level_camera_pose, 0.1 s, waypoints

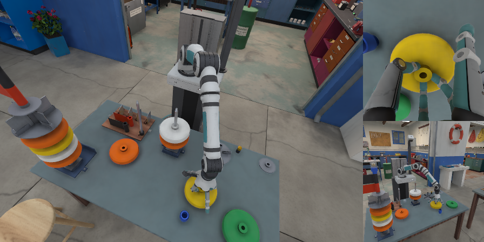R 172 849 323, 0 100 0, 90 0 44, 34, tips 0 -25 146, 103 -33 138, 15 20 146, -15 20 146, -104 -34 137. Base. Camera 913, 6 74 67, 100 -8 0
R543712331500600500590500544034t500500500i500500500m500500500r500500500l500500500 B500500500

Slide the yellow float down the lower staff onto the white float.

R538694337500600500590500544019t500507497i497501502m497495498r503496498l504501503 B499500500
